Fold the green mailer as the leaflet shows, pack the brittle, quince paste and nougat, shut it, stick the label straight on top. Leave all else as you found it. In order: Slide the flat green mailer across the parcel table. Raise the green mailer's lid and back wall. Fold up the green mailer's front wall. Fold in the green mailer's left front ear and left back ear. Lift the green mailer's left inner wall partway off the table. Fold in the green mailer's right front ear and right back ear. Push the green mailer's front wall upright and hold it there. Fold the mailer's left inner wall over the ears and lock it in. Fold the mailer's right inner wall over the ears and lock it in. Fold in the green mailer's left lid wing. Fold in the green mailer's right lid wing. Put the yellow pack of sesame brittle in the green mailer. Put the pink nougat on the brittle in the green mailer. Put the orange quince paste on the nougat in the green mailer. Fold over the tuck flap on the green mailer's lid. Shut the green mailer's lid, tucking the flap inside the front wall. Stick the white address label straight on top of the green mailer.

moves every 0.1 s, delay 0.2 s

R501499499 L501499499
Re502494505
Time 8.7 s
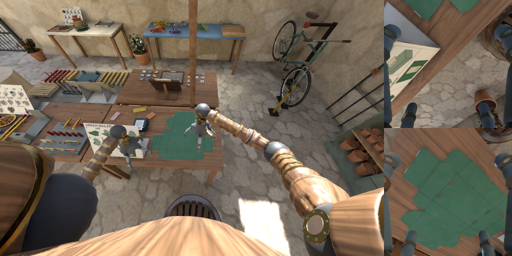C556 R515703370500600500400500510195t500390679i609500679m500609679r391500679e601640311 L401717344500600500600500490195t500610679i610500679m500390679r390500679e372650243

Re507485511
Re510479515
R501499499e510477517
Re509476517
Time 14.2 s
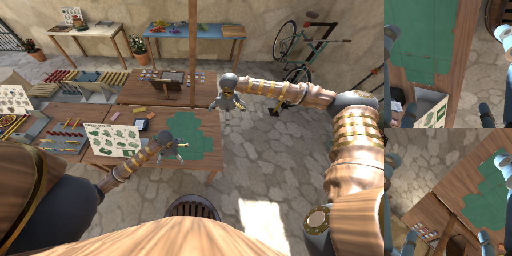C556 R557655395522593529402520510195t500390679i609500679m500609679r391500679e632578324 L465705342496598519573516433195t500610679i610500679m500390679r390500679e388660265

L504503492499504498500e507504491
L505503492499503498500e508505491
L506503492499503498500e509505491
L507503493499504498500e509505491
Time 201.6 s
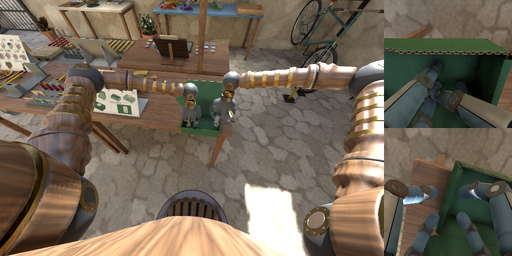C556 R545659376500600500416500554057t500461677i539501677m500538678r462500677e630554327 L500677380504600502421504438000t500471660i528496689m496464690r463498688e402573355

R499499496500483500500i501500500 Li500501500r488499504
R498501496500485499500 Lt500499498m506505498
R499504497499487499500i501500500 Li508500502m505508497
R499505498499490500500 Lt500500499m503506498r481500504
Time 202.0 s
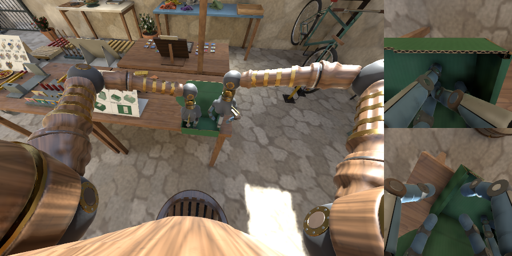C556 R545658375500600500404500529068t500456679i543500679m500543679r457500678e631553327 L500677381503600502421504438000t500473661i523494688m498464691r466497688e402573354

R500506499500494500500 Lt500501501m500501499r482500504
R500507499501496500500 Lt500501500i506500501m499501499r483500503
R499508499 Lt500500499i501500500m500500499r486500503
R499508500
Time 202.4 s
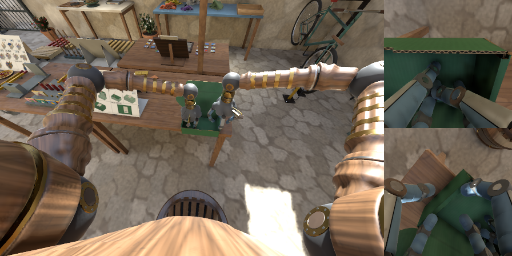C556 R545660374501600500401501513068t500456679i544500679m500544679r457500678e631554327 L500677381503600502422503438000t500473661i528495689m500467689r468497690e402573355

R500511500r499500501e498505502 Lt500499499i500500499m500501500
R500513500 Li501500500
R501513500i501500502 Lt500498499i501500500m500501500
R501509499 Li510500502m500502500r485501502
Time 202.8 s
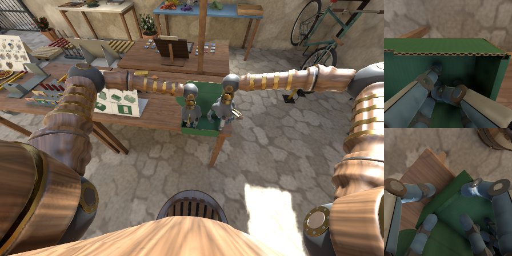C556 R545661374500600500401500511068t500456679i544500677m500544679r457500678e631555328 L500677381502600502422503438000t500473660i524495688m499466688r468496690e403573355

R501501499 Lm500503500r484501502
R501493500i501500503 Lr484501502
R500485500r498500502 Lm501505499r485501502
R499482499500500500500i500500501r500500501e501488498 Lt500499499m501501500r486500503
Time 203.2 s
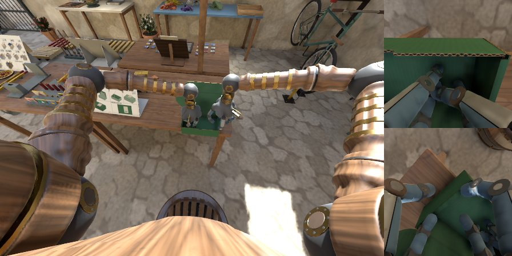C556 R545661374500600500401500511068t500456679i543500678m500544679r457500678e631555328 L500677381502600502422503438000t500473660i523495688m499466689r468497689e403573355

R499489498i499500499r501500499 Lr488500503
Rr501500499 Lm500501500r488500503
Lm500501500r485500503
hold
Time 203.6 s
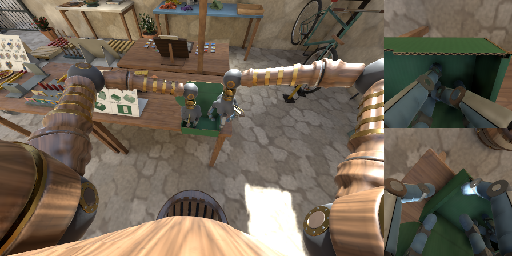C556 R545655374500600500401500511068t500456679i544500680m500544679r455500680e631551326 L499677381502600502422503438000t500473660i524495688m499465690r468497690e402572355

Lr484500502
Lr488500502
R499500501 Lr491500501
Lt500498499r484500502
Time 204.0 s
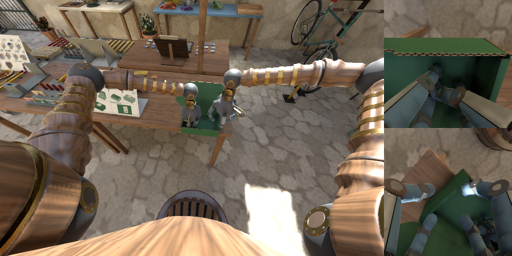C556 R545655374500600500401500511068t500456679i544500679m500544679r456500679e631551326 L499677381502600502422503438000t500473660i524495688m499464690r469497690e402572355

R500500500 Lr483500502
Lm500503500
Lt500499499r482500502
Rt500498500i502500500m500502500r498500500 L498511498m501504499r482500501
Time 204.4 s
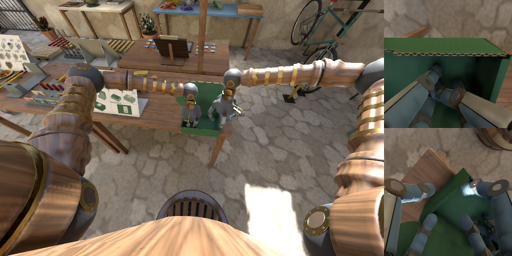C556 R545655374500600500401500511068t500456679i544500679m500544679r456500679e631551326 L500677380503600502422503438000t500472660i524495688m499464690r470497690e402572354

R498497498500505500500 L498502497t500499499m501505499r481500501
R496493495500512500500 L498491496t500500499m501504499e497497499
R495490492500515500500t500497500i503500500m500503500r497500500 L497475496t500497497m500503499e493487498
R494489491500515500500t500499500i502500500m500502500r499500500 L495460494r505501499e490479497
